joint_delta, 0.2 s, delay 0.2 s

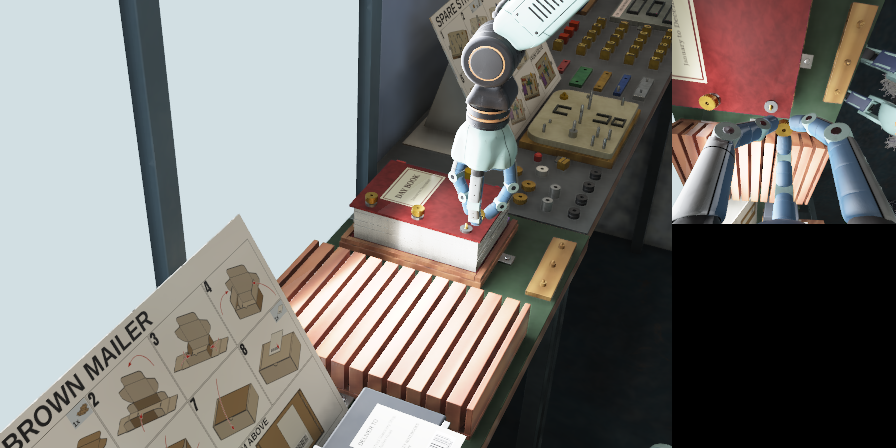R joints -17 15 120 -4 37 -153, 369 117 126, -1 0 -100, -99 13 1, 15, tips 0 -16 146, 13 8 146, -13 8 146. Torso joints 259. Base. Camera -257 1131 894, 55 -62 -56, -74 -67 0

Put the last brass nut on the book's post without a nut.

R510518468500511367485t500507497i490495495m509494495
